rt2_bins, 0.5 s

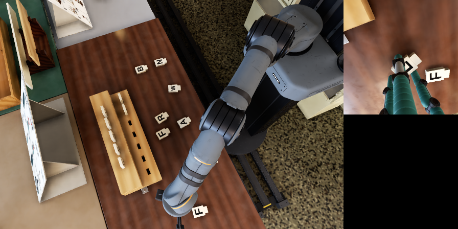R 603 332 36, 4 4 -100, -92 -40 -5, 42. Base. Camera 634 344 1013, -15 -34 -93, -92 39 1

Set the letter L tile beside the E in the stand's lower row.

0 134 77 155 164 77 110 183 128 128 128
